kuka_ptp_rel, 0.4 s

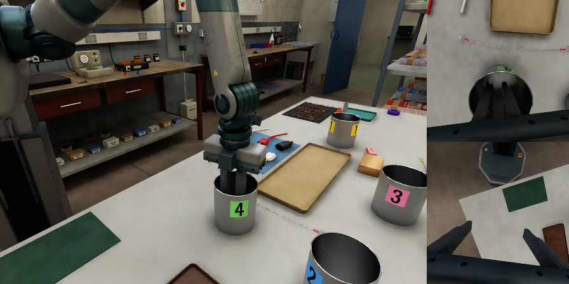R joints 105 13 -83 100 -73 97 -91, 522 28 1153, 0 0 -100, 0 100 0, 128. L joints -47 140 -20 104 -28 19 111, 458 581 870, 0 0 -100, 79 61 -1, 21. Torso joints 730. Base. Camera 893 352 1269, -83 35 -43, 39 92 -1

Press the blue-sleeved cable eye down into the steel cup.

R: PTP_REL {A1 -0.01, A2 -0.15, A3 -0.04, A4 -0.21, A5 -0.01, A6 0.03, A7 -0.06}
L: PTP_REL {A1 17.12, A2 -1.62, A3 -0.50, A4 0.73, A5 -10.13, A6 15.33, A7 7.89}
